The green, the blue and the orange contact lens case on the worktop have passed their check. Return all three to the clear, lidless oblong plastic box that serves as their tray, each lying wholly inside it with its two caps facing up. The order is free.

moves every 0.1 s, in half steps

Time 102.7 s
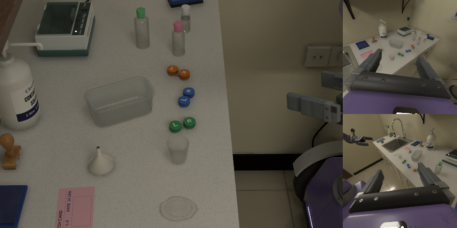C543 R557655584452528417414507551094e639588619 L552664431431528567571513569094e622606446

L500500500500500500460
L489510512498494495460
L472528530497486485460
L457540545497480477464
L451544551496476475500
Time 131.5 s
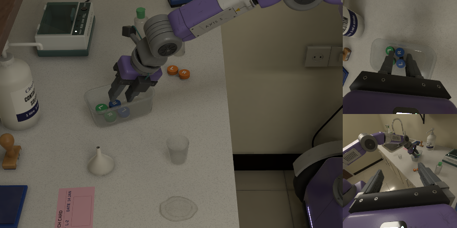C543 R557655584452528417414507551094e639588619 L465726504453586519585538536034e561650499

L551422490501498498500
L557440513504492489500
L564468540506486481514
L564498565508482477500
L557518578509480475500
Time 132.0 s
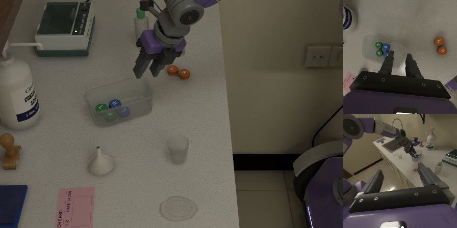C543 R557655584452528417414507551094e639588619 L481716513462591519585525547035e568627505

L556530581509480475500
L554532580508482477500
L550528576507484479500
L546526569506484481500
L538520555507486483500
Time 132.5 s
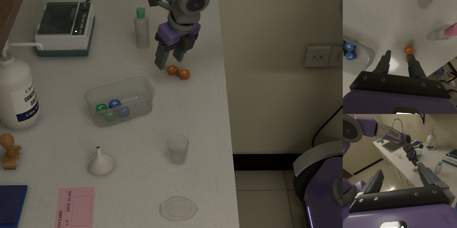C543 R557655584452528417414507551094e639588619 L494723534477595521579505562048e570627518

L528516541505490487500
L516510525
L506504510
hold
hold
hold
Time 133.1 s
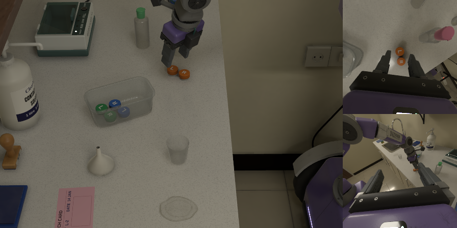C543 R557655584452528417414507551094e639588619 L497725538481596522577501564048e571628522

L497526505502502501500
L493550508
L495552504
L495534504500502500473
L499518502
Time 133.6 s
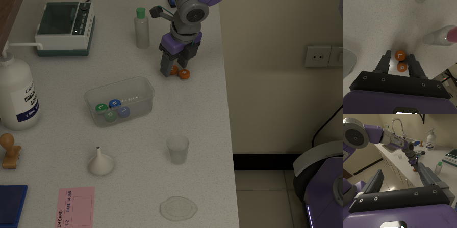C543 R557655584452528417414507551094e639588619 L496735539481595523578500563048e568634522

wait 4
L500500500
hold
L500500500500500500490
hold
hold
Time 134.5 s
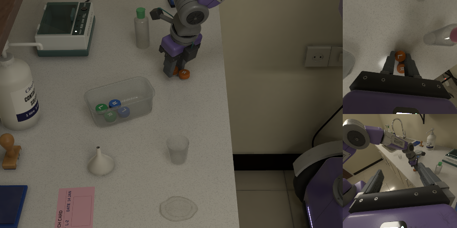C543 R557655584452528417414507551094e639588619 L496736539481595523578500563028e568635522

L498470499
L494440494
L479428477498504503500
L462434458494510506500
L446450440488514509500
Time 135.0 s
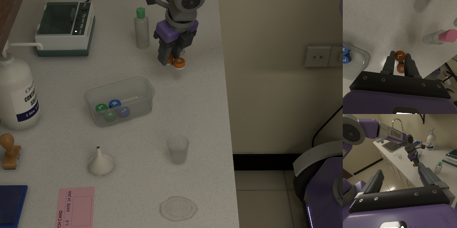C543 R557655584452528417414507551094e639588619 L492722535479595522580504560028e569630519

L438470431484518512500
L432480428483522514500
L432480428482522515500
L437482433484520516500
L443486438485518515500
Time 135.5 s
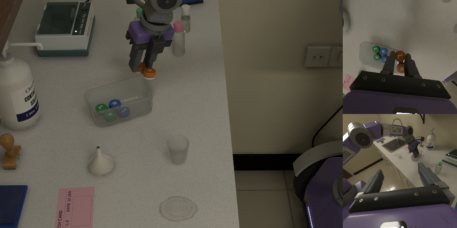C543 R557655584452528417414507551094e639588619 L474715516471595512588522542028e564640511

L456500452490514510500
L471512470492512507500
L484512484494506506500
L492506493498502503500
hold
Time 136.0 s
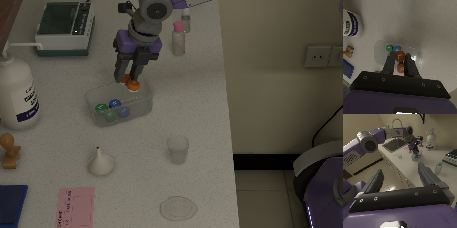C543 R557655584452528417414507551094e639588619 L467716508465593508590530533028e561649506

hold
hold
L503522502
L505544503
L507556504
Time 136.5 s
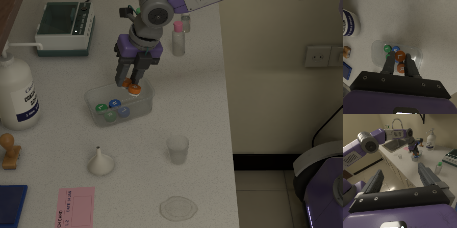C543 R557655584452528417414507551094e639588619 L468721508465593508590530533028e561650506

L506554501
L503546502
L502538501
L500526500
L498516499500500500510
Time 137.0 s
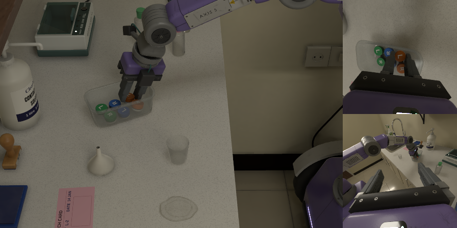C543 R557655584452528417414507551094e639588619 L469732509465593508590530533028e561656507

L500508500500500500506
hold
hold
hold
hold
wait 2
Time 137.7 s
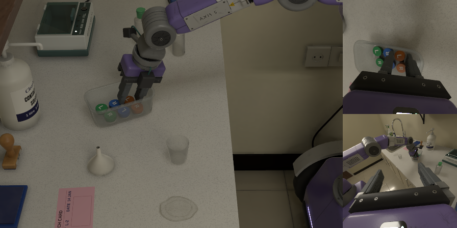C543 R557655584452528417414507551094e639588619 L469733509465593508590530533034e560656507

L511470497
L526438494
L540416495505494503500
L552414497509486505500
L560416499514478508500
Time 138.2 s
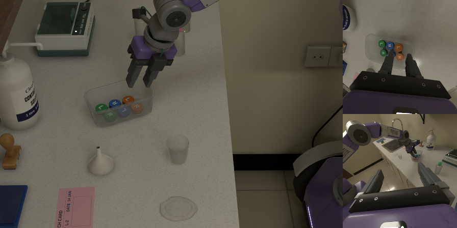C543 R557655584452528417414507551094e639588619 L476717507463592510587531538034e566632508

L567422498517472510540
L567426498518470508540
L564434499518472508540
L552458501514478508540
L537482500510482506540
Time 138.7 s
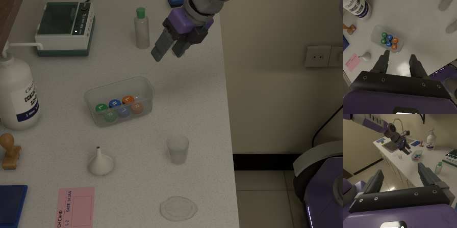C543 R557655584452528417414507551094e639588619 L493699507451586514572531563062e583606504

L521496500506490501532
L509500500503496499500
L503500499
hold
hold
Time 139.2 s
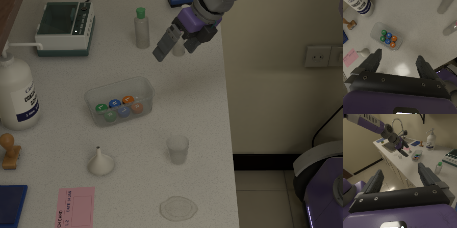C543 R557655584452528417414507551094e639588619 L496698507450585514568529567094e586604502

hold
hold
hold
hold
hold
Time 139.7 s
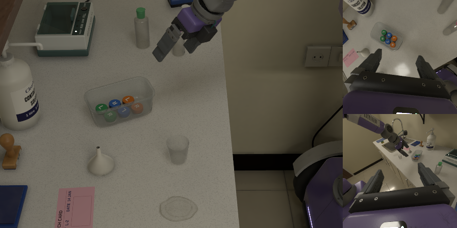C543 R557655584452528417414507551094e639588619 L496698507450585514568529567094e586604502

hold
hold
hold
hold
hold
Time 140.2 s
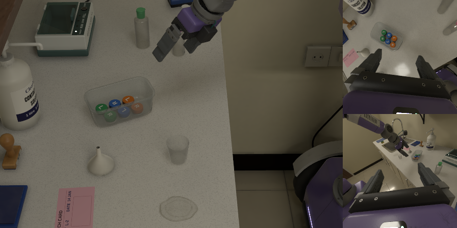C543 R557655584452528417414507551094e639588619 L496698507450585514568529567094e586604502

done
